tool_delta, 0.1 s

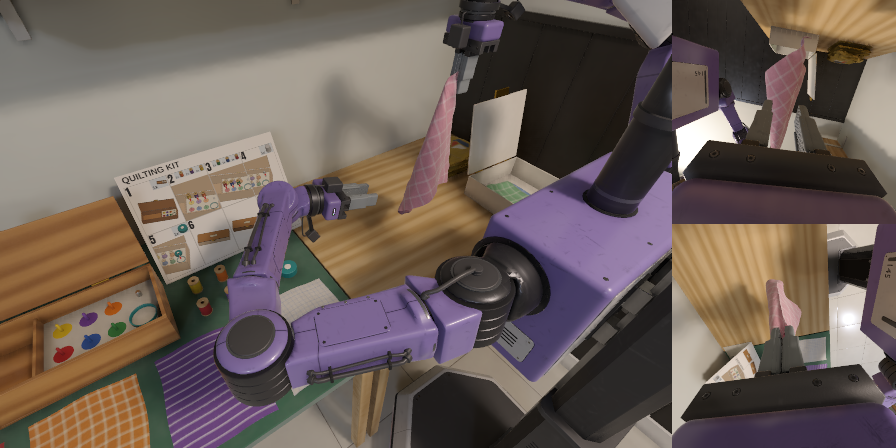R 254 258 713, -3 100 -2, 51 0 -86, 6. L 63 467 617, 89 21 41, -41 0 91, 32. Base. Camera 717, -1 67 74, 100 2 0

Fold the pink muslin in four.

R500500500500500500499 B500500500
